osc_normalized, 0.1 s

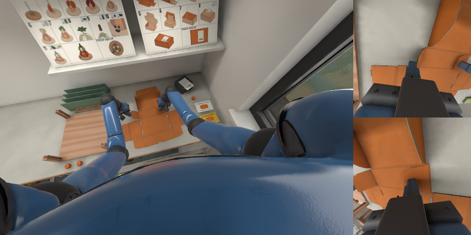R 588 -1 22, 3 42 -91, 7 -91 -42, 0. L 571 228 64, 9 -20 -98, 8 -98 20, 0. Base. Camera 87 -15 830, 44 -10 -89, -23 -97 0

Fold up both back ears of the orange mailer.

[0.000, 0.000, 0.000, 0.000, 0.000, 0.000, 0.89, 0.006, -0.078, -0.003, -0.089, -0.011, 0.000, 1.00, 0.000, 0.000, 0.000]
